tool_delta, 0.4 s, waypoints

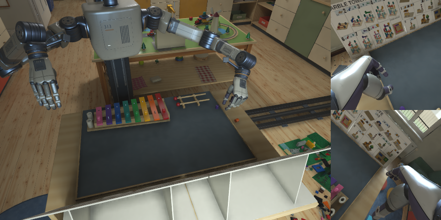R -397 469 610, 0 100 0, 38 0 -93, 96, tips 15 -12 123, 21 106 124, 4 106 125, -13 107 122, -28 104 102. L 282 635 751, -41 91 -6, -10 3 100, 13, tips 15 -27 124, 15 -67 126, 6 -44 74, -10 -41 66, -21 -39 59. Base. Camera 720, 0 66 75, 100 0 0

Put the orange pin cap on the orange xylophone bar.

R500500500 L422480509520517459499t500500500i500500500m500500500r500500499l501500499 B500500500
